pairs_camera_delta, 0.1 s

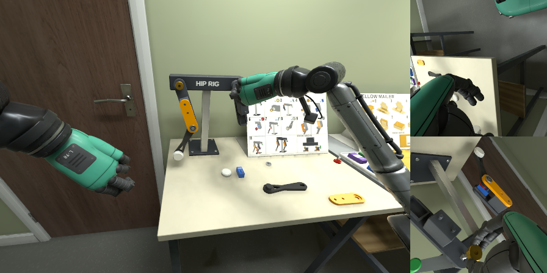R 120 -151 475, -14 -49 86, -88 45 12, 18, tips 15 29 124, 24 62 126, 6 61 125, -10 43 56, -22 42 51. L -209 85 336, -13 27 95, -79 -61 6, 52, tips 15 -13 125, 24 -80 126, 6 -81 125, -10 -40 66, -21 -39 59. Base. Camera 406, 4 -88 -48

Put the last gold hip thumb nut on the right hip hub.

R: position x=-2 y=-8 z=+12 rotation rx=+0.0 ry=-0.7 rz=-0.3 grip=-15 thumb thumb_x=+2 thumb_y=+19 thumb_z=-6 index index_x=-2 index_y=-11 index_z=-3 middle middle_x=+0 middle_y=-8 middle_z=-4 ring ring_x=+0 ring_y=-1 ring_z=+1 little little_x=+0 little_y=+0 little_z=+0 | L: position x=+0 y=+0 z=+0 thumb thumb_x=+0 thumb_y=+0 thumb_z=+0 index index_x=+0 index_y=+0 index_z=+0 ring ring_x=+0 ring_y=+0 ring_z=+0 little little_x=+0 little_y=+0 little_z=+0 | base forward=+0 left=+0 turn_left=+0.0
